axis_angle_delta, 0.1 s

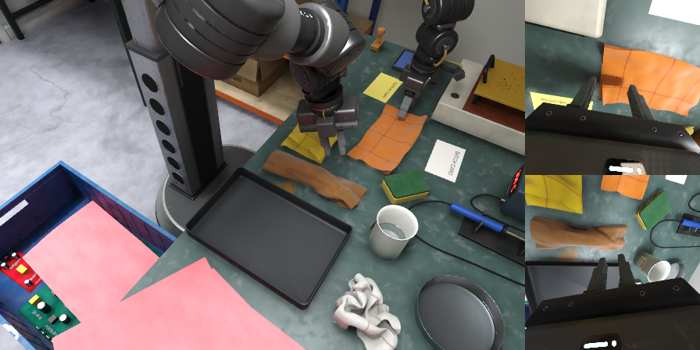R 470 -121 163, 25 12 -96, 88 37 28, 20. L 528 242 38, 0 -7 -100, -1 -100 7, 57. Base. Camera 637 -634 741, -35 51 -79, 83 56 0

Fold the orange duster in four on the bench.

right position: 0.0 0.0 0.0
left position: 0.1 0.0 -0.5
